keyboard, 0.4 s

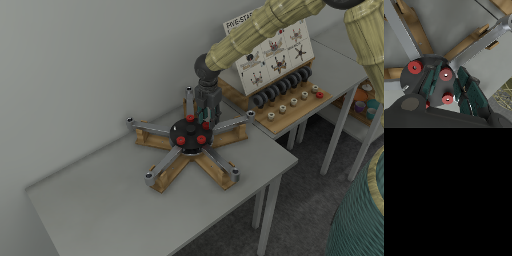R 20 904 941, 0 100 0, 80 0 -60, 38. Camera 1033, -3 71 70, 100 4 0

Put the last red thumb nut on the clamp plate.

> d92 r2 w47 q11
